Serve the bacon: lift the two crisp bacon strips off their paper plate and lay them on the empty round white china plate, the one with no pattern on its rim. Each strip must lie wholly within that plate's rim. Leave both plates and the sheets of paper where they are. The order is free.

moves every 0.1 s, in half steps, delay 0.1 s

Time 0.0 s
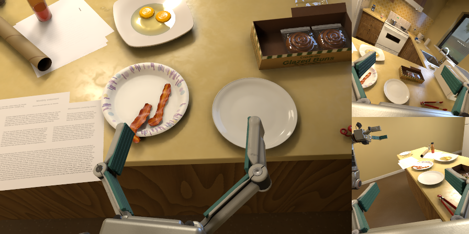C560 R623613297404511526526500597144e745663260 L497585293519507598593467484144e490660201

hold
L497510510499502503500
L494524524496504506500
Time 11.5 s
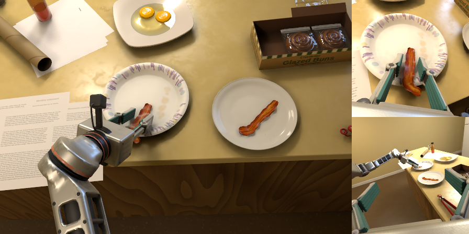C560 R623613297404511526526500597144e745663260 L467675347531564570591500460036e479641224

hold
hold
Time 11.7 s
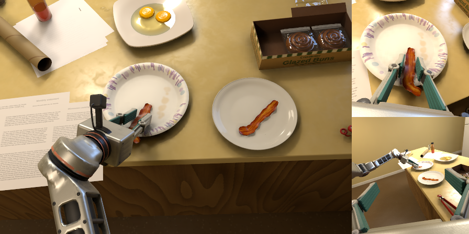C560 R623613297404511526526500597144e745663260 L467675347531564570591500460026e479641224

hold
hold
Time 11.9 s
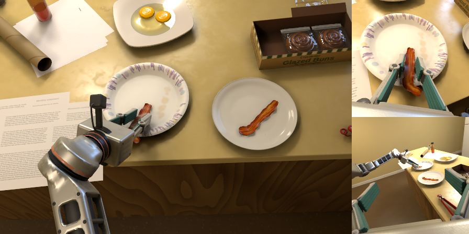C560 R623613297404511526526500597144e745663260 L467675347531564570591500460026e479641224

hold
hold
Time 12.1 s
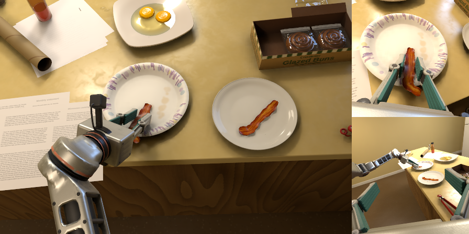C560 R623613297404511526526500597144e745663260 L467675347531564570591500460026e479641224

L500500500500500500497
hold
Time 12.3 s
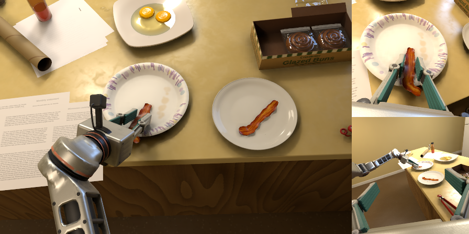C560 R623613297404511526526500597144e745663260 L467675347531564570591500460026e479641224

hold
hold
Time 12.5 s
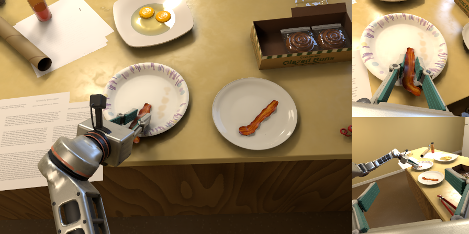C560 R623613297404511526526500597144e745663260 L467675347531564570591500460025e479641224

hold
L502486499e501500502
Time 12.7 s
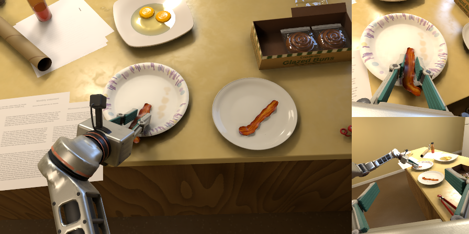C560 R623613297404511526526500597144e745663260 L467675347531564570591500460025e479641224

L504468501
L522442503502504499500
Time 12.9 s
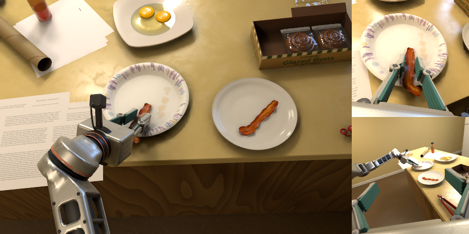C560 R623613297404511526526500597144e745663260 L467674347531564570591500460024e479641224

L543428508504510499500
L577432512505516496500
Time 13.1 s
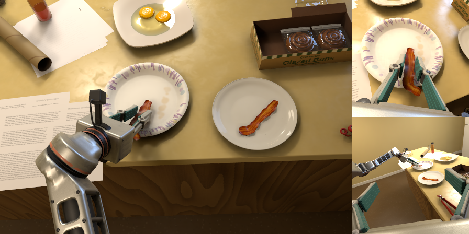C560 R623613297404511526526500597144e745663260 L468669348532564570591500459024e478640224

L606446517507522495500
L628466519508526493500e515520518
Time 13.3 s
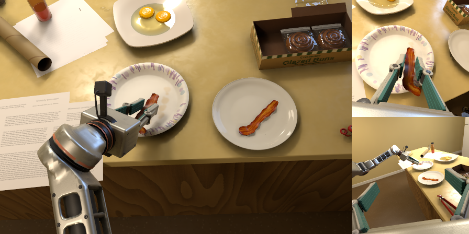C560 R623613297404511526526500597144e745663260 L474664349535563570589500455024e478639224

L639482519510528492500e521532522
L644494520510530492500e527538528
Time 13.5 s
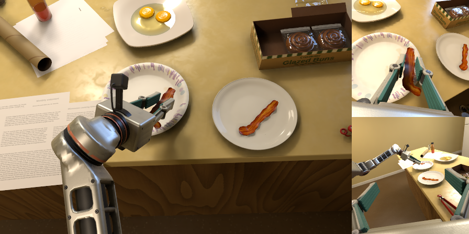C560 R623613297404511526526500597144e745663260 L484661350541560568586499449024e478639225

L645498519510530492500e529538532
L645504519510530492500e532538535
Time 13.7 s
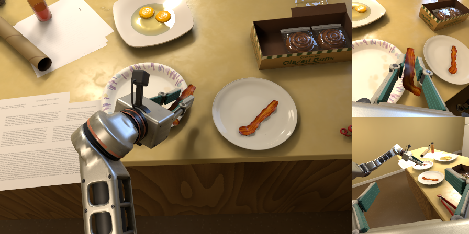C560 R623613297404511526526500597144e745663260 L495661352547558566582499442024e480642227

L644512520510530492500e537540538
L637524518510528492500e541542536
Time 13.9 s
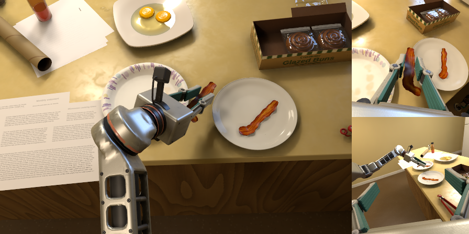C560 R623613297404511526526500597144e745663260 L507661353554555564577499436024e482645230

L624536519508526493500e542542534
L601540514507520495500e537538527
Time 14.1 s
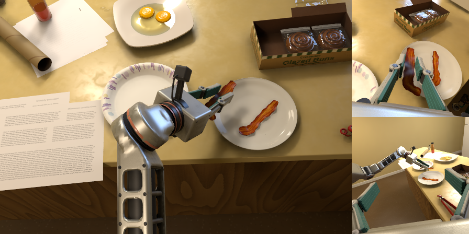C560 R623613297404511526526500597144e745663260 L517663355559553561572499430024e485648233

L574536509505514496500
L543522506
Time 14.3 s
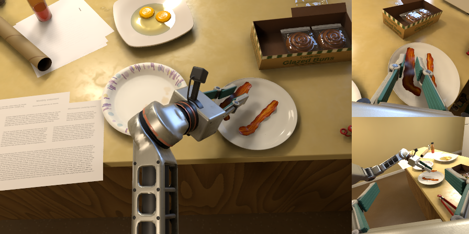C560 R623613298404511526526500597144e745663260 L525666356563551558568500426024e489651235

L520512503
hold
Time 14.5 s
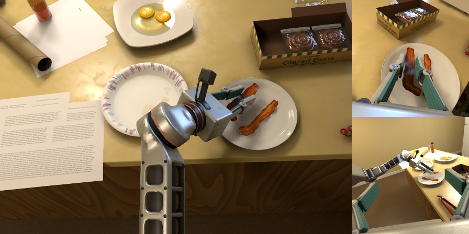C560 R623613297404511526526500597144e745663260 L529668356565550557566500425024e491653236

L502502499500502500500
hold
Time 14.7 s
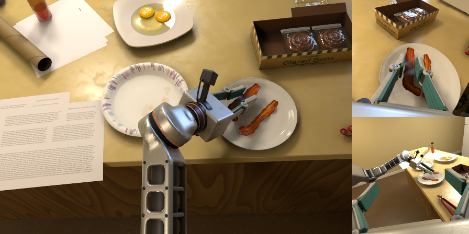C560 R623613297404511526526500597144e745663260 L529669356565550557566500425024e491654236

hold
L500500500
